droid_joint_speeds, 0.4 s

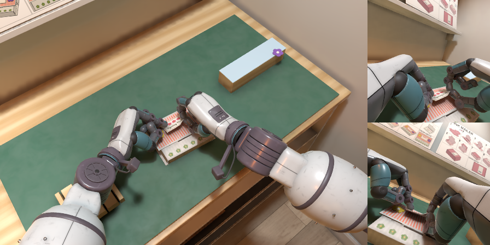R joints 14 13 -21 110 -25 -39 46, 686 -90 859, 60 11 -79, 80 -9 59, 0, tips 24 49 133, 28 65 136, 9 55 79. L joints 59 38 -73 85 126 -13 -22, 707 -28 853, -9 -78 -62, -91 32 -27, 0, tips 30 -54 100, 26 -59 153, 9 -54 93. Torso joints 537. Base. Camera 301 190 1579, 44 -31 -84, -61 -79 -2

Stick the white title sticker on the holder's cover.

[0.00, 0.00, 0.00, -0.01, 0.00, 0.01, 0.00, 1.00, 0.000, 0.000, 0.000, 0.000, 0.000, 0.000, 0.000, 0.000, 0.000, -0.04, -0.02, 0.03, -0.03, 0.01, -0.02, -0.04, 1.00, 0.000, 0.000, 0.000, -0.002, -0.003, 0.002, 0.000, 0.000, 0.000, 0.002, 0.000, 0.000, 0.000]
